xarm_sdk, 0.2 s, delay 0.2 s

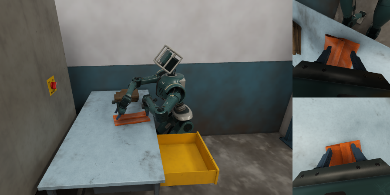R 536 109 890, 46 -28 -84, 15 -91 39, 61. L 268 87 893, -2 -51 -86, -13 85 -51, 61. Base. Camera 448 1542 1686, -11 -91 -41, -99 13 -1
right.set_servo_cartesian([536.5, 109.4, 889.7, 155.2, -22.2, 19.1])
right.set_gripper_position(471)
left.set_servo_cartesian([268.4, 87.5, 893.3, -149.5, -4.6, -174.1])
left.set_gripper_position(471)
base.move(0.0, 0.0, 0.0)

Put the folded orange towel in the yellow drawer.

right.set_servo_cartesian([533.2, 95.0, 888.0, 157.2, -22.1, 18.4])
right.set_gripper_position(162)
left.set_servo_cartesian([273.4, 74.3, 892.1, -152.4, -3.6, -173.2])
left.set_gripper_position(162)
base.move(0.1, -0.1, 0.0)
